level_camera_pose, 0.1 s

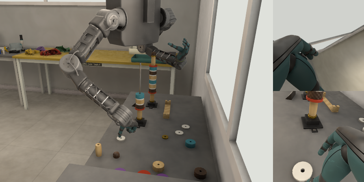R -56 642 1098, -28 92 27, 68 0 73, 38, tips 15 11 125, 15 83 125, 6 44 75, -10 40 66. L 253 203 1445, -67 -63 -39, -67 29 68, 96, tips 15 12 123, 21 -106 124, 4 -106 125, -13 -107 122. Base. Camera 695, 0 34 94, 100 -1 0
R486660525472592527568500573038t500500500i500500500m500500500r500500500 L563551611433437461433529568096t500500500i500500500m500500500r500500500 B500500500

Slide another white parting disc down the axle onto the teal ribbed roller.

R486663524472592527569500572037
